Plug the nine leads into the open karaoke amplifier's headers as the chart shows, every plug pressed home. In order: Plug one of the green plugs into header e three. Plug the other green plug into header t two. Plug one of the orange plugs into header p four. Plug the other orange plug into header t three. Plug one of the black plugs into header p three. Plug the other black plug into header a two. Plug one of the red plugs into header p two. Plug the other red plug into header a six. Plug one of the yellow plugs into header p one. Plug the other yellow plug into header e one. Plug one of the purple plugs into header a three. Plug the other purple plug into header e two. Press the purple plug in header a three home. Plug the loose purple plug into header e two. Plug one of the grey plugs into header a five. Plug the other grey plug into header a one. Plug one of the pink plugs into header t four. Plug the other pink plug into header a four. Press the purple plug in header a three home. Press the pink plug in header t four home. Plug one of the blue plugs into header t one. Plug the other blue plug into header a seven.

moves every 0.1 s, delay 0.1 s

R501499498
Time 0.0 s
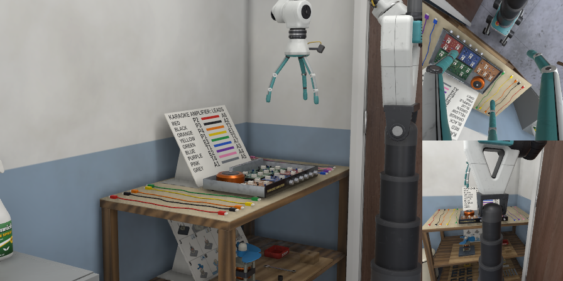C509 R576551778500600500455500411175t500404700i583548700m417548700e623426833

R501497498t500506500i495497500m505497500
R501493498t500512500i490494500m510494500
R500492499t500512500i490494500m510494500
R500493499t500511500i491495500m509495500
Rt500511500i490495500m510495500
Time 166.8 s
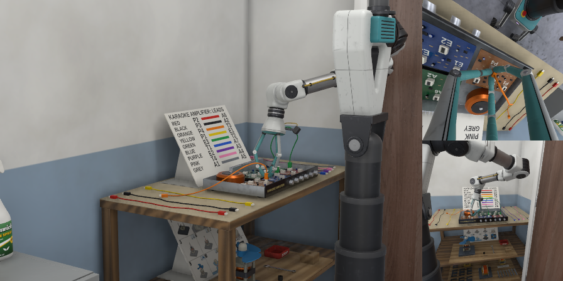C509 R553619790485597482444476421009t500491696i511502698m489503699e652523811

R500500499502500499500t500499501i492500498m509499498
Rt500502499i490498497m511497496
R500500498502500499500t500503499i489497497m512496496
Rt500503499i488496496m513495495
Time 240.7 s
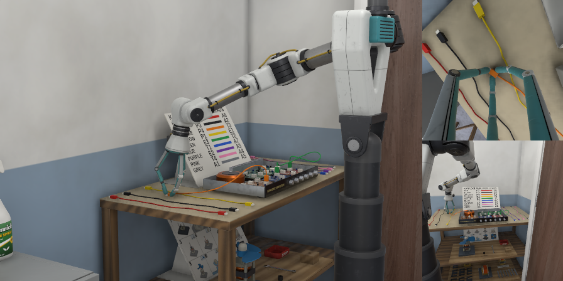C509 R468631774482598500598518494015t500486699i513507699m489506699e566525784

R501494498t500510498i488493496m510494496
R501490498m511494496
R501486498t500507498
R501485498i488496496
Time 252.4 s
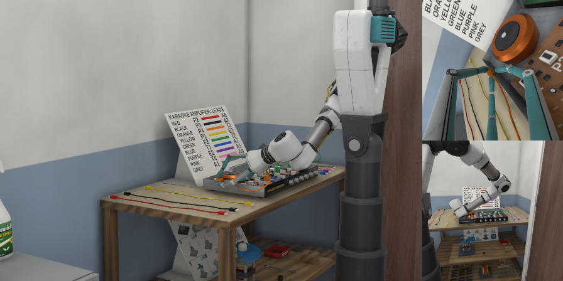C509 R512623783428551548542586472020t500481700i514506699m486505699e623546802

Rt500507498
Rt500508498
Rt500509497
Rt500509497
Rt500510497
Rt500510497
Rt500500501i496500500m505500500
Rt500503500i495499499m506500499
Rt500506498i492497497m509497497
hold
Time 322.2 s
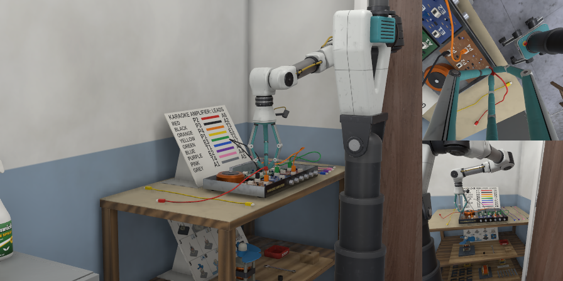C509 R548606766502600500493501400009t500490697i511502699m489503698e620510814

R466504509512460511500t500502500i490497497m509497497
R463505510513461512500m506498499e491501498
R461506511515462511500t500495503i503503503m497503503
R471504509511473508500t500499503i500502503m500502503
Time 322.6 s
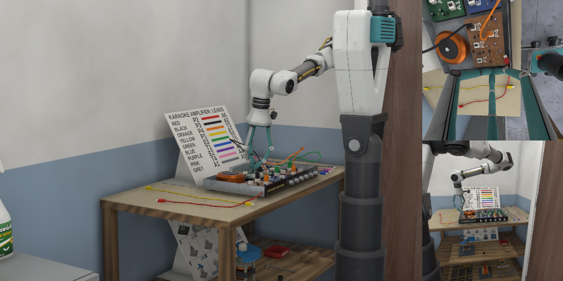C509 R538607770488599510536513408000t500491697i504501697m495501697e617511814

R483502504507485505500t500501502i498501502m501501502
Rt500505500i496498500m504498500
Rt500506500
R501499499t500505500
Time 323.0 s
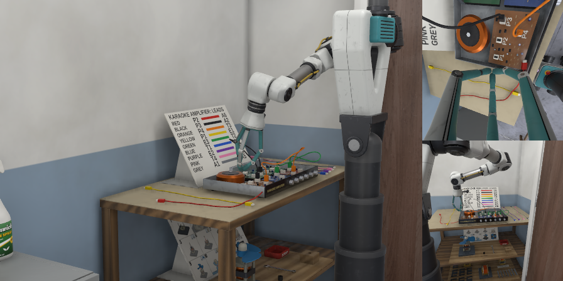C509 R529608773479596516556525421002t500491700i505502700m494503700e615511813

R500499498t500501500i501501500m499501500
R502501495500503499500t500494499i506504499m495504499
R504503490500508497500t500490499i509505499m491505499
R505505486500512495500t500492500m493504500
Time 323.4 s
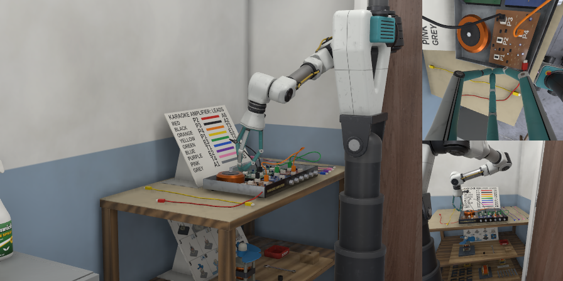C509 R529609773478596516555525421004t500492700i507504700m493504700e615511813

R506506485500514494500
R506506485500514494500
R506506485500513495500
R506506485501514495500
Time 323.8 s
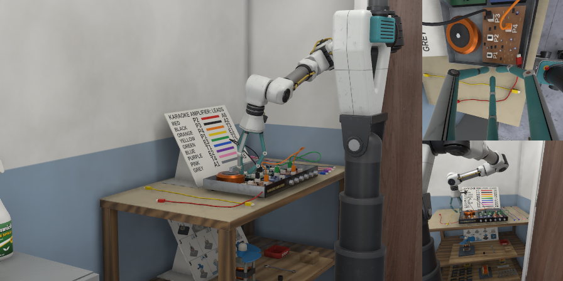C509 R532611769486597518545522413020t500484700i514508699m486508700e609513811

R507507484502514495500
R507508483502515494500
R507508483502515494500
R507508483502516495500
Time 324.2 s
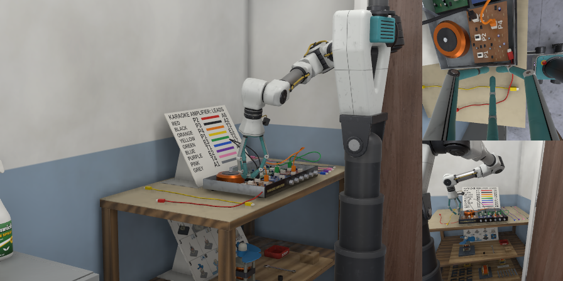C509 R534613764495598520532521408020t500484700i514508699m486508700e602516809

R507509483503516495500
R507510483503516495500
R507510483504515495500
R507515482504516495500
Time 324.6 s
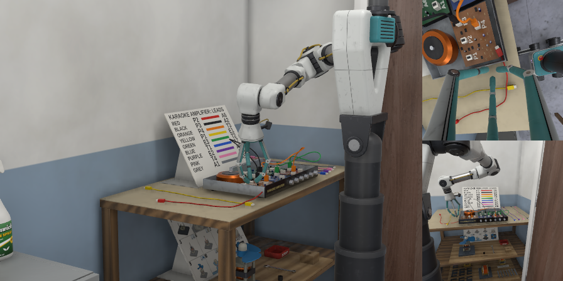C509 R537617760504597523516522404020t500484700i514508699m486508700e595520805

R508521482505517494500
R507525484504514495500e483518485
R504525490e489514489
R502520495501504499500
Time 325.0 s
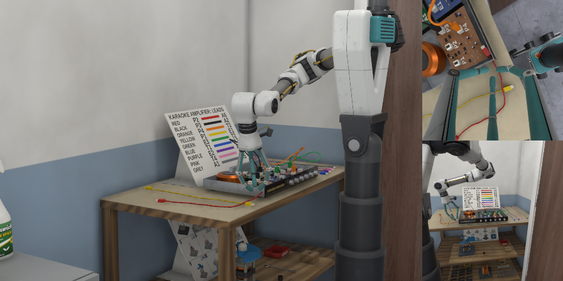C509 R540623754515595526500526403020t500484700i514508699m486508700e588526800

R501514498
R501507498
hold
hold
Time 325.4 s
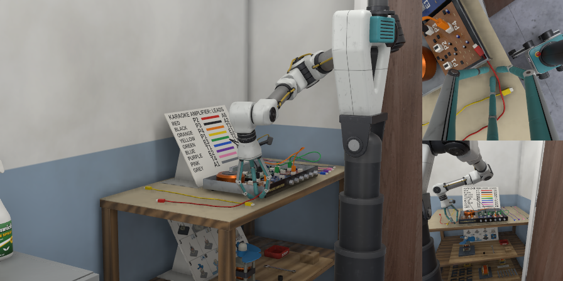C509 R541628753517595526497527404020t500484700i514508699m486508700e586529798

hold
R500499499t500505500i497498500m504498500
Rt500506500i496498500m505497500
Rt500506500i496498500
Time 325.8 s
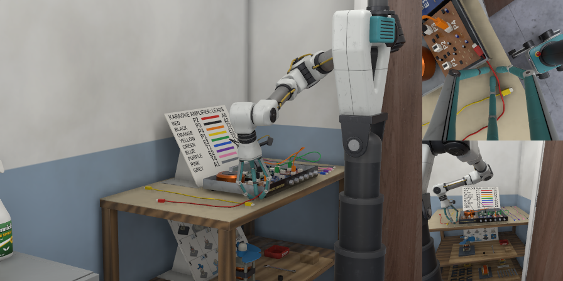C509 R541629753517595526497527404015t500487700i513507699m488507700e586529798

Rt500506500i496498500m505497500
Rt500506500i496498500m505497500
Rt500506500i496498500m505497500
Rt500507500i495497500m505497500
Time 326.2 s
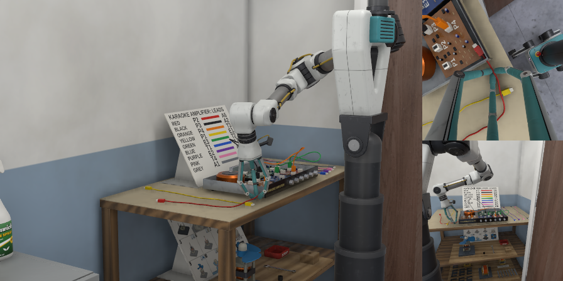C509 R540629753517595526497527404004t500493700i509506700m493504700e586529798

Rt500507499i495496499m506497499
Rt500507499i494495499m507496499
Rt500506498i496496498m505497498
Rt500510496i490493496m510494495
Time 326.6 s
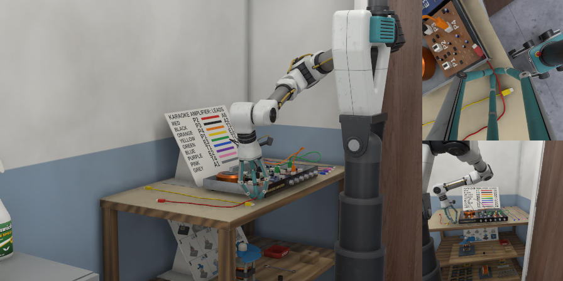C509 R540629753517595526497527404002t500495702i508506701m494504702e586529798

Rt500515494i485490493m516491492
Rt500517493i482488492m519489491
R500496499
R501492499
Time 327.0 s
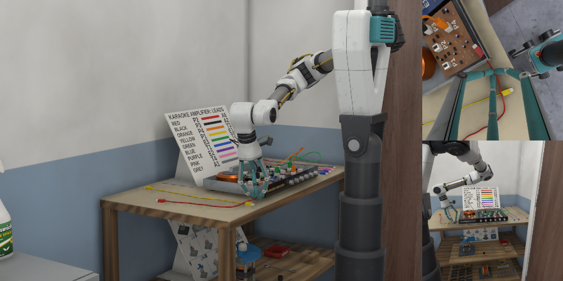C509 R540629753517595526497527404000t500497701i507506701m495504701e586529798

R501487499
R501483500
R501479501
R502476502
